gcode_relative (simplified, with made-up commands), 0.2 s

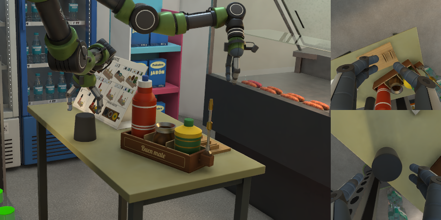R 198 348 123, 0 0 -100, 97 -25 0, 95, tips 0 -57 146, 12 56 147, -12 55 147. L 739 233 274, 0 0 -100, -5 -100 0, 29, tips 0 24 146, 12 -22 146, -12 -23 147. Base. Camera 250 -1530 666, 13 95 -28, 99 -12 5

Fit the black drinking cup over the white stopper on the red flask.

T1 G91 G1 X1.8 Y1.8 Z-10.8 A0.0 B0.0 C0.0 S95.4
T2 G91 G1 X0.0 Y0.0 Z0.0 A0.0 B0.0 C0.0 S29.6
